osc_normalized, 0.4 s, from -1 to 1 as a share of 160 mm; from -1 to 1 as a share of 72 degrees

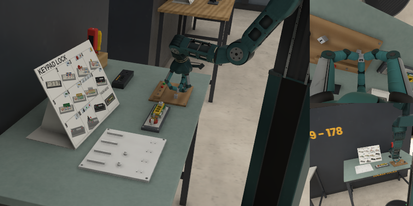R 103 -440 51, -1 0 -100, 94 34 0, 14, tips 0 -16 136, 13 8 136, -13 8 136. Base. Camera 1490 613 744, -70 -59 -40, -68 73 9

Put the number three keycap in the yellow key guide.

[0.515, 0.139, 0.057, -0.004, 0.002, 0.462, 0.99, 0.000, 0.000, 0.000, 0.000, 0.000, 0.000, 0.000, 0.000, 0.000, 0.000, 0.000, 0.000]
